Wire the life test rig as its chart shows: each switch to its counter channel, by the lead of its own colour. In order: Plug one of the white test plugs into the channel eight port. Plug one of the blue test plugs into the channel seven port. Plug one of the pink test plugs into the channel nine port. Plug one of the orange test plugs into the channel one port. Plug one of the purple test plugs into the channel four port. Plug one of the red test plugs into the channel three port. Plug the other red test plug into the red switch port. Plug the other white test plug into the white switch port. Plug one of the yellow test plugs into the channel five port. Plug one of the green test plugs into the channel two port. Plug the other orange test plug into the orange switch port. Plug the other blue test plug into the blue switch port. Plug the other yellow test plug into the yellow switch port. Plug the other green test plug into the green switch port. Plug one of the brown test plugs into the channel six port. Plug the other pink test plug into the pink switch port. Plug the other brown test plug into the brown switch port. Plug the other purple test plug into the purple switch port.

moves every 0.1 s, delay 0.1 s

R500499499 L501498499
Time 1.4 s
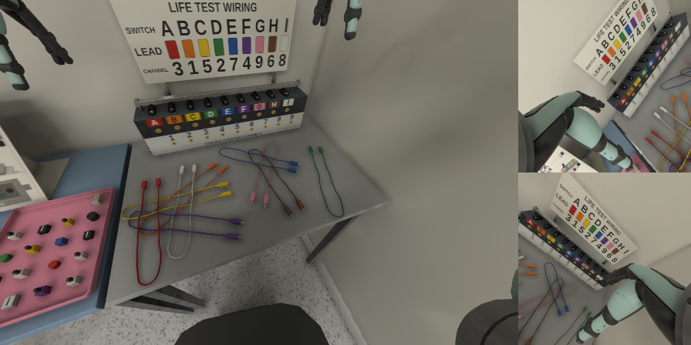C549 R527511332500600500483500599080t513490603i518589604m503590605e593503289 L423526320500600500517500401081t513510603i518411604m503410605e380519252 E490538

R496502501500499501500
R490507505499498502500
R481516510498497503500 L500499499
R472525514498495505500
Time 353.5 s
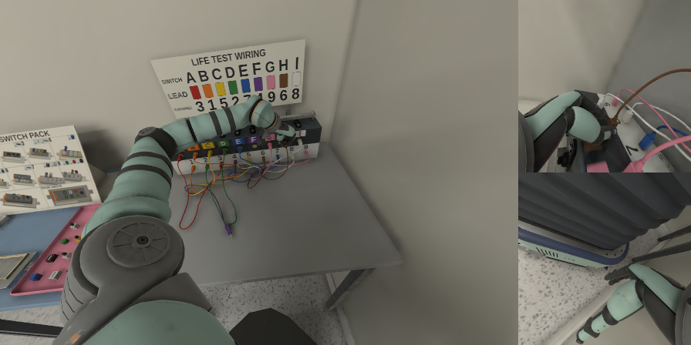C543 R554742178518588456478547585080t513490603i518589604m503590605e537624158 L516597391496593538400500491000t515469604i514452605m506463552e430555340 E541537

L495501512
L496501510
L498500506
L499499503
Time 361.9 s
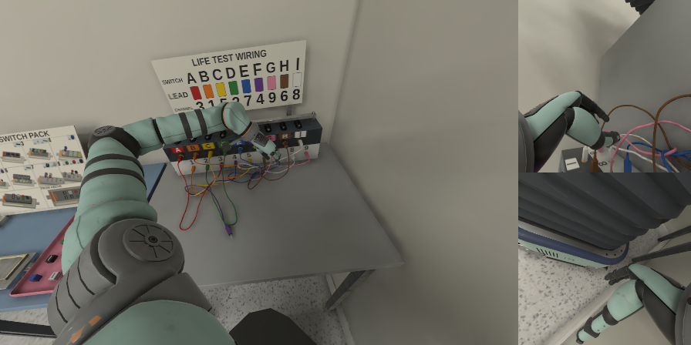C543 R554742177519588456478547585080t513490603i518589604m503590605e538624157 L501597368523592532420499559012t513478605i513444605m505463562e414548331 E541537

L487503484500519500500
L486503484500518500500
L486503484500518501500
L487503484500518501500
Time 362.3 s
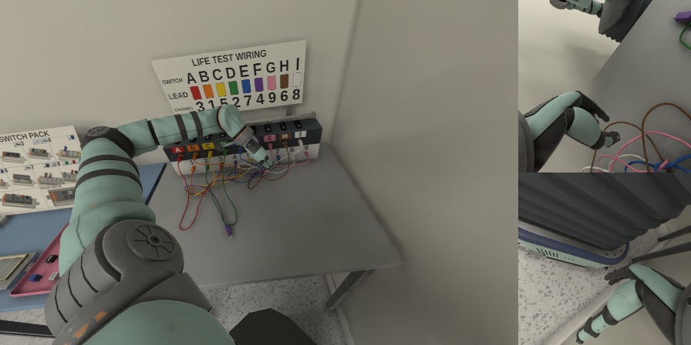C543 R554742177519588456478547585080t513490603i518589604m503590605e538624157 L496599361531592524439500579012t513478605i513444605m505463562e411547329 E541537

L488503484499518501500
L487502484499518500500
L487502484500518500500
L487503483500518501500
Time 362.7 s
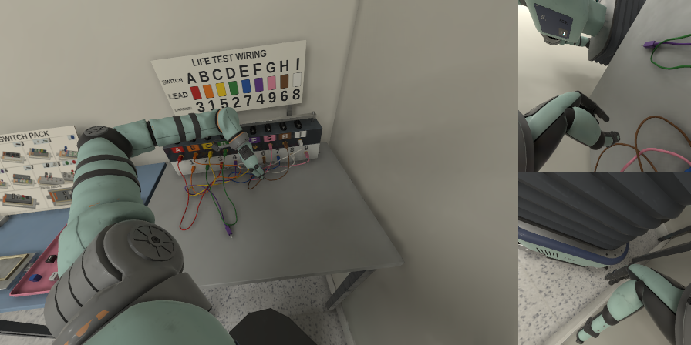C543 R554742177519588456478547585080t513490603i518589604m503590605e538624158 L490601354537592515463500593012t513478605i513444605m505463562e411547329 E541537

L487503483500519501500
L488503484500519500500
L488503485500518500500
L488502484500518501500
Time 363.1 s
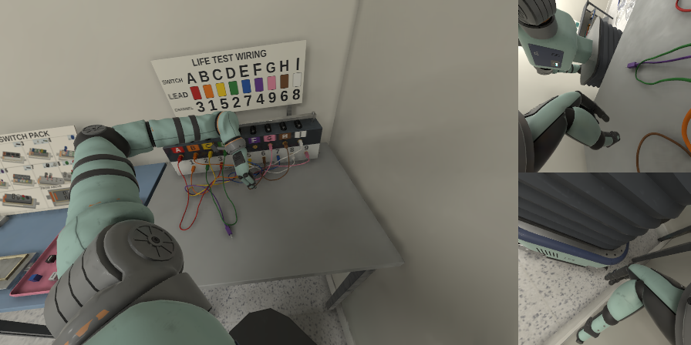C543 R554742177519588456478547585080t513490603i518589604m503590605e538624158 L484603347539592504491499600012t513478605i513444605m505463562e410546328 E541537

L488502483500518501500
L488502483500518500500
L487503484500518500500
L487503484500518501500
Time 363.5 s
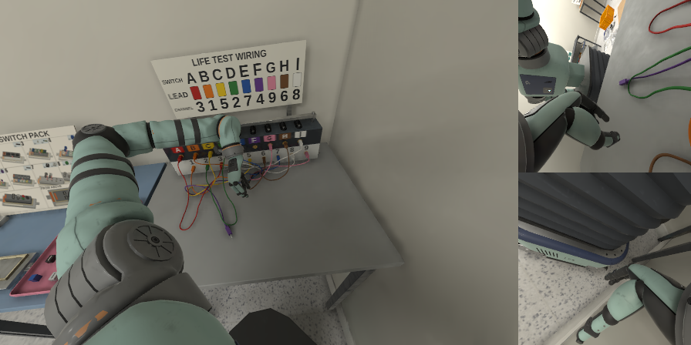C543 R554742177519588456478547585080t513490603i518589604m503590605e538624158 L479605340539592494518499598012t513478605i513444605m505463562e410545328 E541537

L488503484500518501500
L488502484500518500500
L488502484499518500500
L488502484500519500500
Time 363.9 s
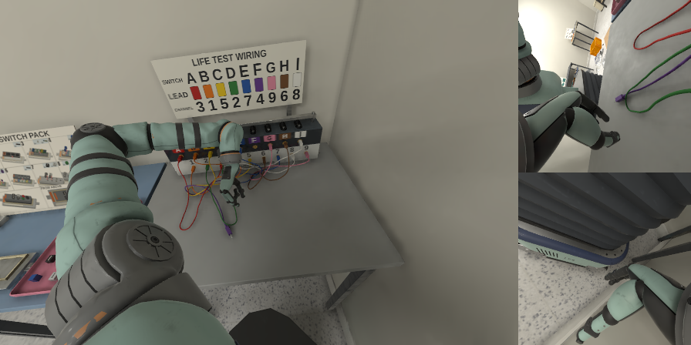C543 R554742177519588456478547585080t513490603i518589604m503590605e538624158 L473607333536592483544499590012t513478605i513444605m505463562e410545328 E541537

L488503484500519500500
L488503484500518501500
L489503483500518501500
L489504483500518500500
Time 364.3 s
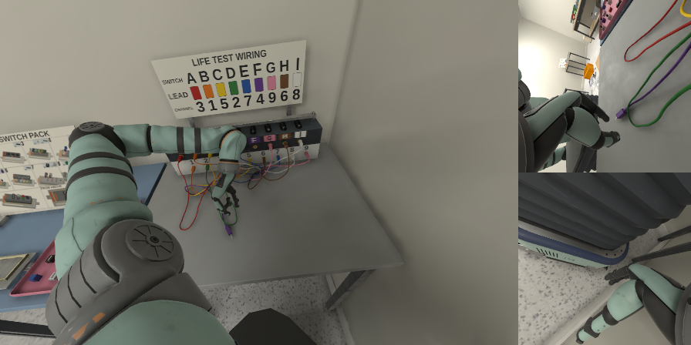C543 R554742177519588456478547585080t513490603i518589604m503590605e538624158 L468609326529592474568499574012t513478605i513444605m505463562e410544328 E541537

L489505484500517500500
L491507488500513500500
L494507492500508500500
L497506496
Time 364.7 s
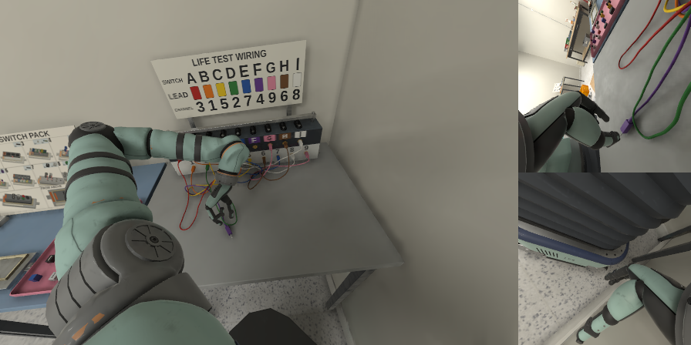C543 R554742177519588456478547585080t513490603i518589604m503590605e538624158 L463612320522592467584499555012t513478605i513444605m505463562e410544328 E541537

L499504498500501501500
L500502499
hold
hold
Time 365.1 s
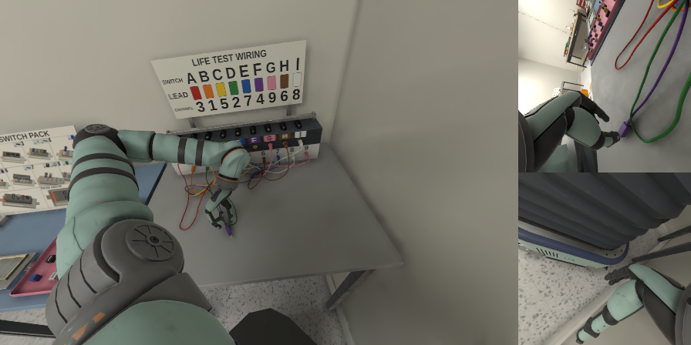C543 R554742177519588456478547585080t513490603i518589604m503590605e538624158 L462614319520592466585500552012t513478605i513444605m505463562e410546328 E541537

hold
L501507498t500498500i501501500
L502515497t500493499i501505499m500500499
L502515497t499498500i500501500m500500501
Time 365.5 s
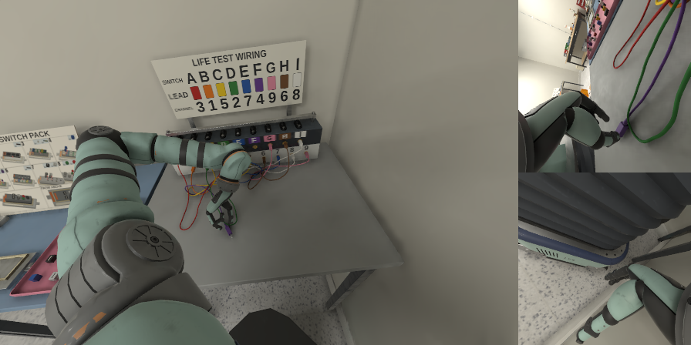C543 R554742177519588456478547585080t513490603i518589604m503590605e538624158 L462617319520592467585500552011t513477605i513444605m505463562e411547329 E541537

L501511498t500495499i500504499m500500499
L500506498t499502500i499499500m500500501
L500502499t500502500
L500500499i500498501
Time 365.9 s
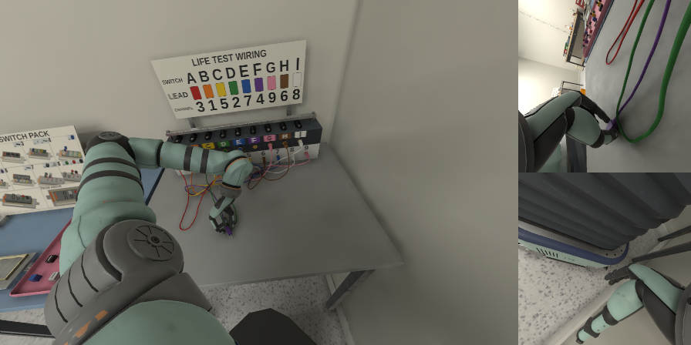C543 R554742177519588456478547585080t513490603i518589604m503590605e538624158 L463622319520592466585500552007t513474604i513446604m505463562e411551329 E541537

Li500499501
hold
Lt500498500i500502500
Lt500496500i500505500
Li500505500
Lt500496500i501506500
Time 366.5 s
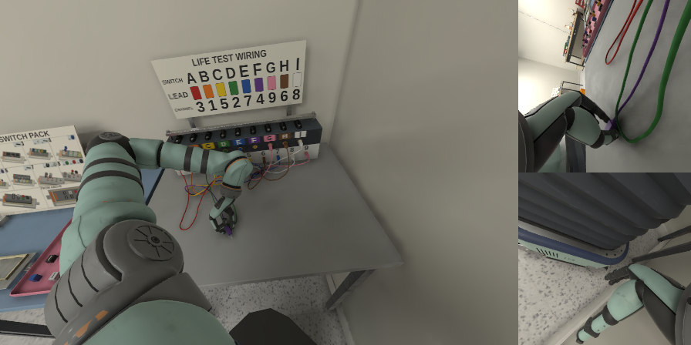C543 R554742177519588456478547585080t513490603i518589604m503590605e538624158 L463622319520592467585500552006t513474604i513447606m505463563e412551330 E541537

Lt500496500i501506500
Lt500498500
Lt500497499i501505498m500500499
Lt500493497i501509496m500500497
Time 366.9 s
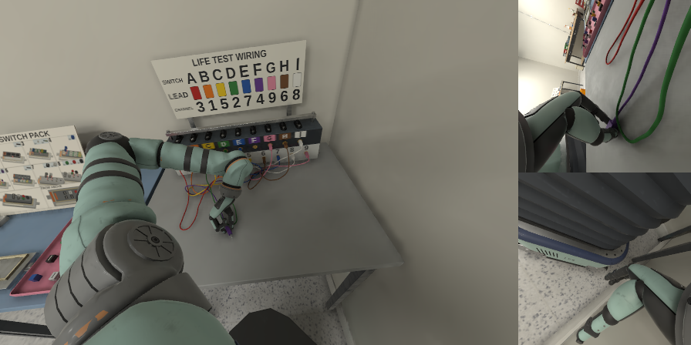C543 R554742177519588456478547585080t513490603i518589604m503590605e538624158 L463622319520592467585500552003t513472605i513450606m505463563e412551330 E541537

Lt501491497i502509496
Lt501494498i501505498m500500497
Lt501496499i501503499m500500497
Li500503499
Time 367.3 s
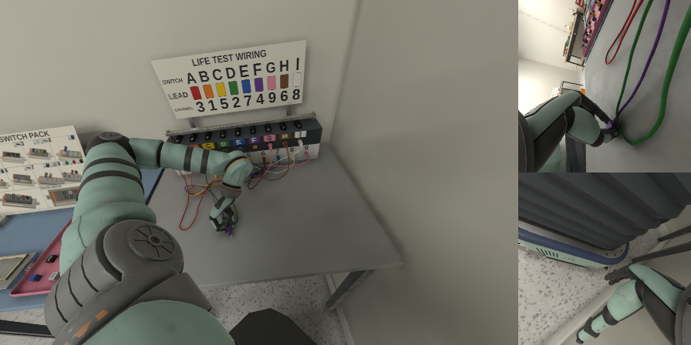C543 R554742177519588456478547585080t513490603i518589604m503590605e538624158 L463622319520592467585500552002t513472604i514452605m505463559e412551330 E541537

Lm500500497
Lt500495499i500505499
L495498496t501494498i501506498
L489497493m500500499
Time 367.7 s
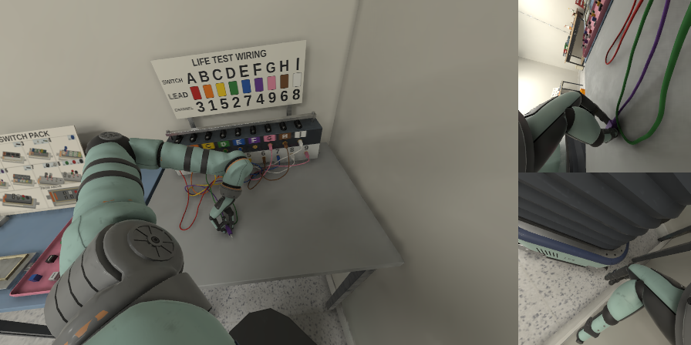C543 R554742177519588456478547585080t513490603i518589604m503590605e538624158 L463622319520592467585500552002t513472604i513451605m505463556e412551330 E541537

L480493491t501493498i501506498m500500499
L475486491500499500500
L479470495
L488457501500498500500m500500499
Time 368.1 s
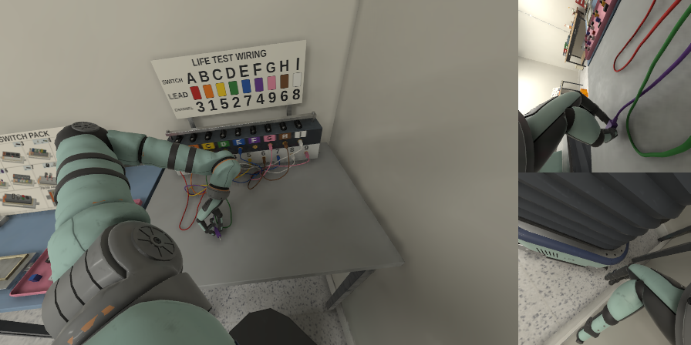C543 R554742177519588456478547585080t513490603i518589604m503590605e538624158 L454618315521592467585500553002t513472604i513451605m505463555e407542325 E541537

L498461507500492500500t501492498i501508498
L505472511500485500500t501491497i502510497m500499498
L507481513499482500500t501489497i502511496
L507487514499482500500t501491497i502509496
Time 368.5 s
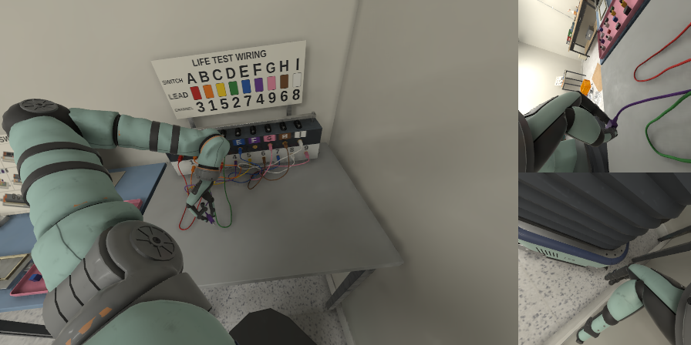C543 R554742177519588456478547585080t513490603i518589604m503590605e538624158 L454603320526592471576499566002t513471604i514452606m505462554e405529319 E541537

L508490514500482500500t501494499i501506498
L508492513500482500500
L508494512500482500500i500506498m500500501
L508495513500482500500
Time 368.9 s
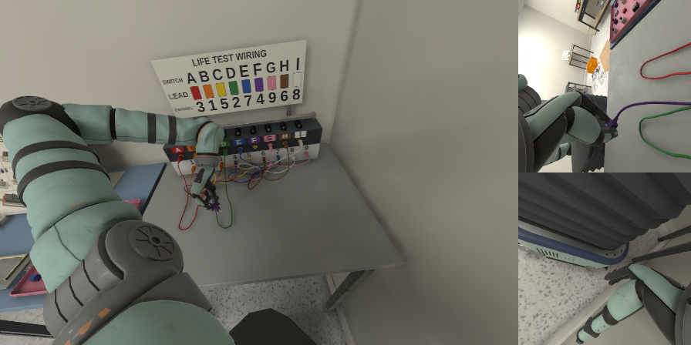C543 R554742177519588456478547585080t513490603i518589604m503590605e538624158 L457600326533592479555500584002t513472604i514451606m505462553e405527318 E541537

L508495513500482500500
L508496512500482500500
L507497512501482500500
L507497512501482499500
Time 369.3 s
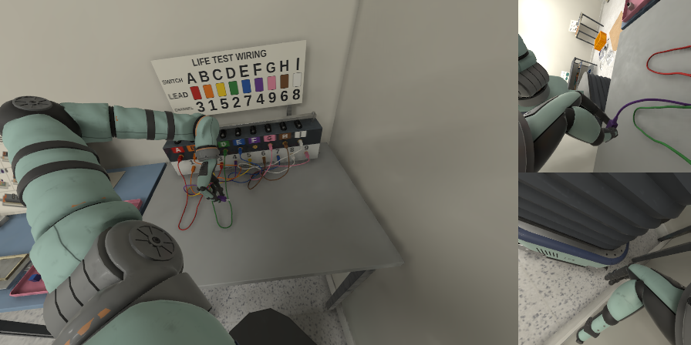C543 R554742177519588456478547585080t513490603i518589604m503590605e538624158 L461599332537592488530500595002t513472605i513451605m505462554e405527317 E541537

L508496512500482499500
L508496513500483500500
L508497513501483500500
L508497512501482500500
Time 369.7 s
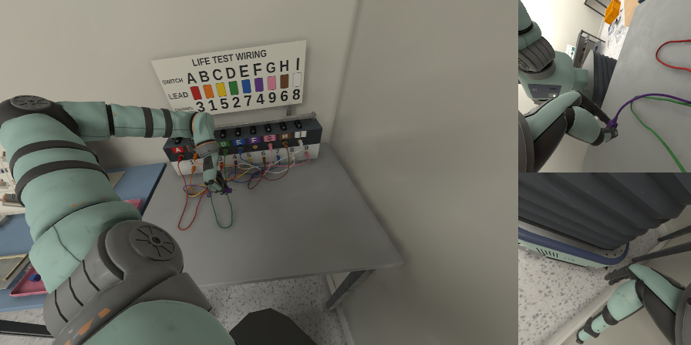C543 R554742177519588456478547585080t513490603i518589604m503590605e538624158 L464598339539592498504500600002t513472605i513451605m505462554e404527317 E541537

L508496512500482500500
L508496512500482499500t500493498
L509497512501482499500
L508497512501482500500t500492497i501508497
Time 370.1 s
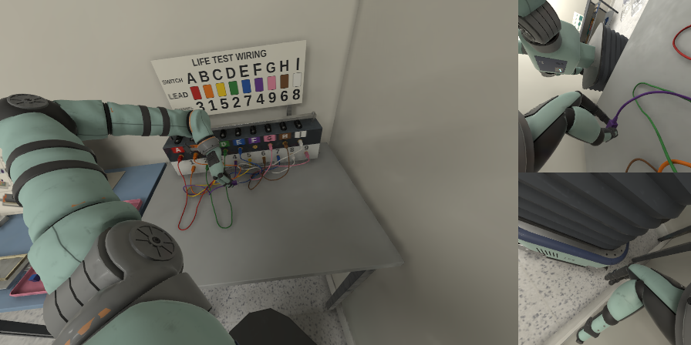C543 R554742177519588456478547585080t513490603i518589604m503590605e538624158 L468597345538592509476500597002t513472605i513451605m505462554e404526317 E541537

L508496512500482500500t501490497i502509497m500500499
L509496512500482499500t501489496i502511496
L509497513501482499500t501488496i502512496
L508497513501482500500t501487495i502514495
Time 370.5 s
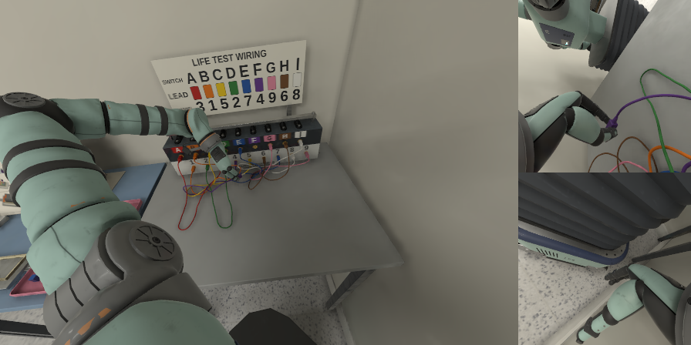C543 R554742177519588456478547585080t513490603i518589604m503590605e538624158 L472597351534592519450500587002t513471604i514451605m505462553e404525316 E541537

L508496512501482500500t501486495
L509496512501482500500
L509496512500482500500
L509497512500482499500
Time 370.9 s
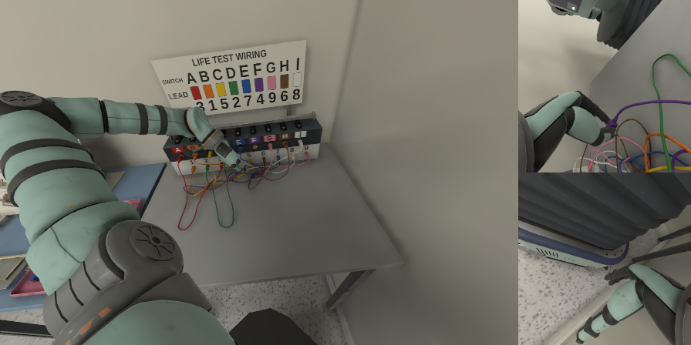C543 R554742177519588456478547585080t513490603i518589604m503590605e538624158 L475596358527592528429500570001t513471604i513451605m505462553e404524316 E541537

L509497513501483499500
L509496513501483500500
L509496512501482500500
L509496512501482500500
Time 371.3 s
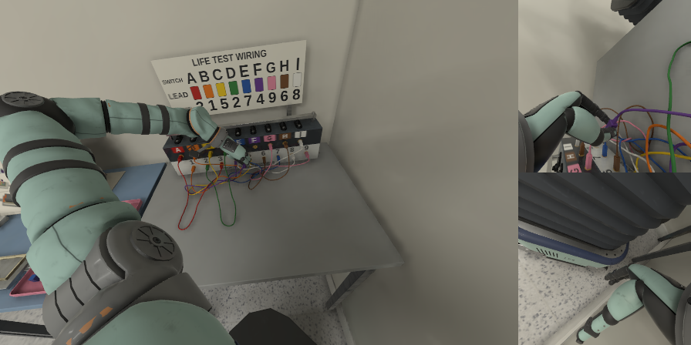C543 R554742177519588456478547585080t513490603i518589604m503590605e538624158 L479595364519592535413500548001t513471604i513451605m505462553e404525316 E541537

L510496512500482500500
L510496513500482500500
L509496513501482500500
L509496513501482500500
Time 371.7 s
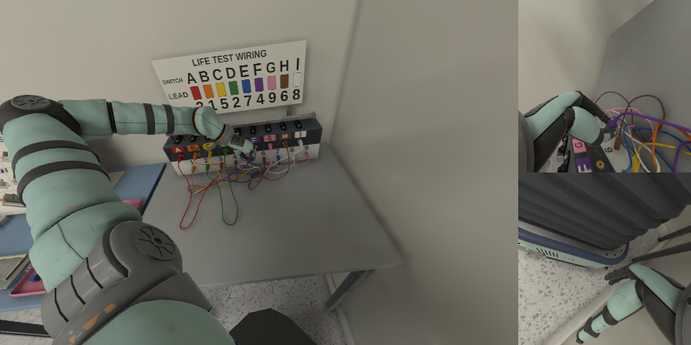C543 R554742177519588456478547585080t513490603i518589604m503590605e538624158 L483595371508592538403499523001t512470604i514451605m505462553e405527318 E541537

L509496513500482500500
L509496514500482499500t503486495
L508499515501485499500
L506503515501488500500
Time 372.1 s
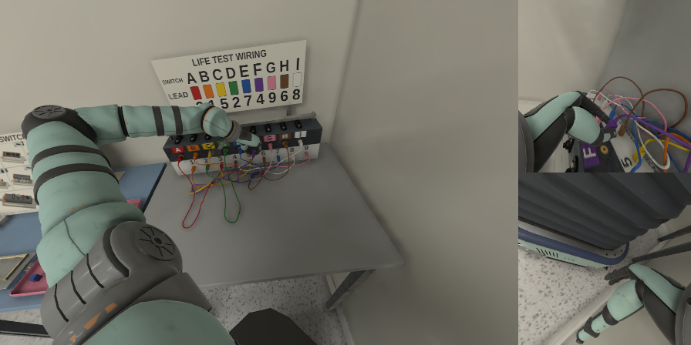C543 R554742177519588456478547585080t513490603i518589604m503590605e538624158 L486594377499592539400500497001t512470604i514451605m505462553e406532321 E541537

L503506512501493500500
L500506508501497500500e504507505
L499504504500499500500e503503503
L500501502t504491497i501510496e502502502
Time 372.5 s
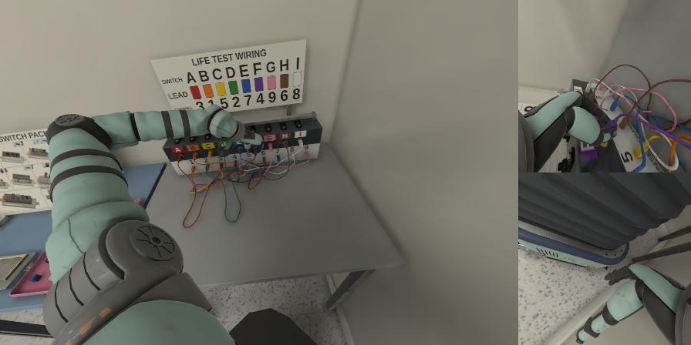C543 R554742177518588456478547585080t513490603i518589604m503590605e538624157 L487597382495592540401500488001t512470604i514451605m505462553e407538324 E541537

L500500501t504495498i501506498
Li501506498
Lt502493498
Lm500500501
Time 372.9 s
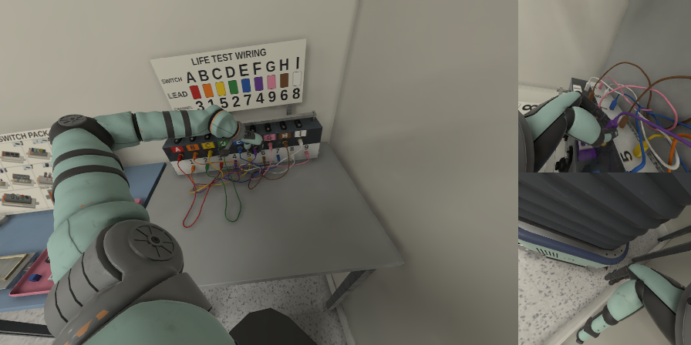C543 R554741177519588456478547585080t513490603i518589604m503590605e537624157 L487598383495592539401500488003t514472604i514452605m505462553e408539325 E541537

hold
hold
L500497501499500500500t502492498i501506498
L501497503497500500500
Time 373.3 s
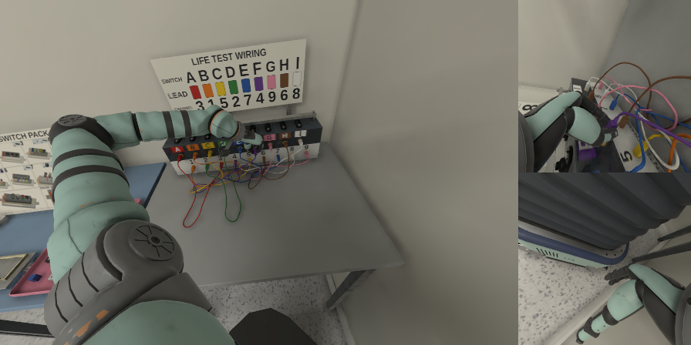C543 R554741177519588456478547585080t513490603i518589604m503590605e537624157 L487598383495592539401500488003t514472604i514452605m506462554e408539325 E541537

L501498503497501500500i501507498m500500499
L501498502t502491497
L500498502499500500500t502492498
L499497502
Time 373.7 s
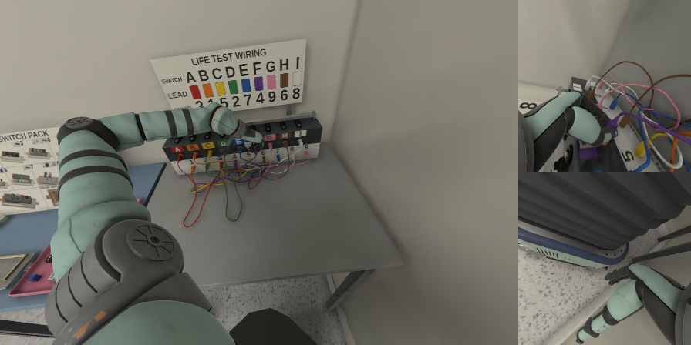C543 R554741177519588456478547585080t513490603i518589604m503590605e537624157 L487598385495593536401499489002t514471604i514451606m506462553e409541326 E541537

L500497502
L500498502
hold
L500498500
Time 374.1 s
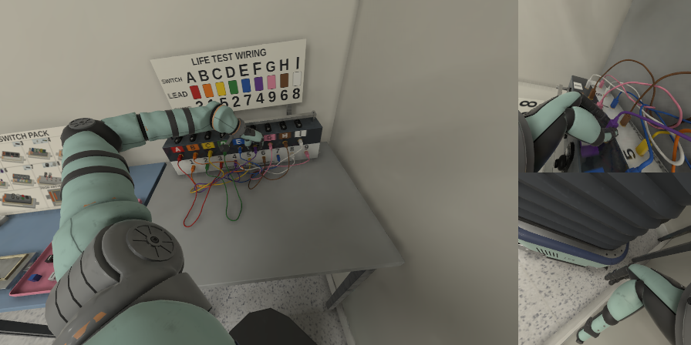C543 R554741177519588456478547585080t513490603i518589604m503590605e537624157 L487597386495593535401499489002t514472604i514452606m506462553e409541327 E541537

Lt501490497i501509497
Lt501488496i501510496
Lt501486495i502512495
Lt501485495i502513495
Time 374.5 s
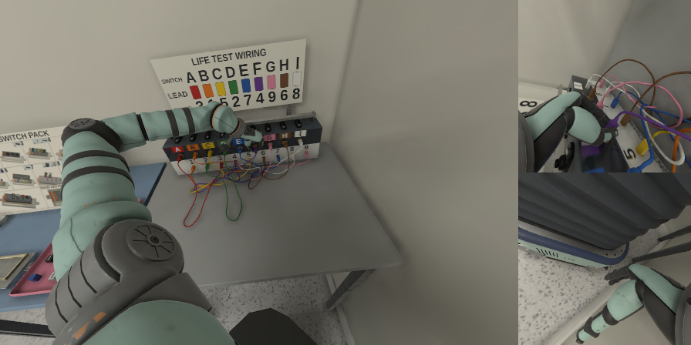C543 R554741177519588456478547585080t513490603i518589604m503590605e537624157 L487597386495593535401499489002t514472604i513452605m506462553e409542327 E541537

Lt502483493i503515494
L499498499501500500500t503473487i505525487
L498498499502500500500t504468483i506530483
L498499502502501500500t503476489i504524488
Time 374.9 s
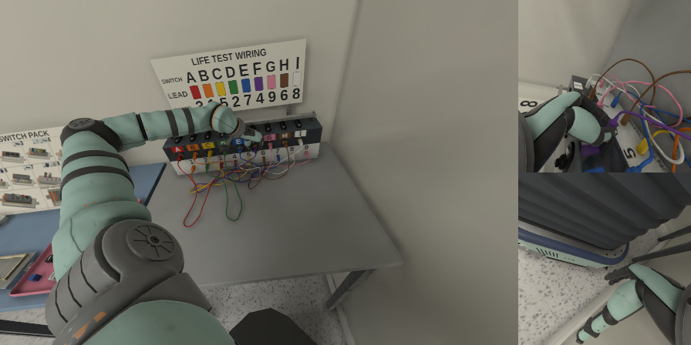C543 R554741177519588456478547585080t513490603i518589604m503590605e537624157 L487597386495593536401499489001t514470604i514452605m506462553e409541327 E541537

L498499505t502480491i503521490m500500499
L498499508t503476489i505524488
L498500509t503473486i505527485
L497500509t503470484i505530482
